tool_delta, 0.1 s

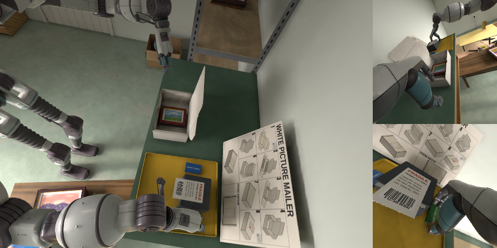R 94 818 53, 1 100 1, 98 -1 -22, 61, tips 21 13 153, 30 94 155, 6 95 154. L -30 685 716, 3 100 -8, -36 9 93, 33, tips 22 -21 153, 22 -94 154, 8 -54 92. Base. Camera 1692, 11 86 50, 99 -12 0

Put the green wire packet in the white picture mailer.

R500500499500500500485t501509500i500495499m500497499 L499499500500500500499t499500500i500500500m500500500 B500500500
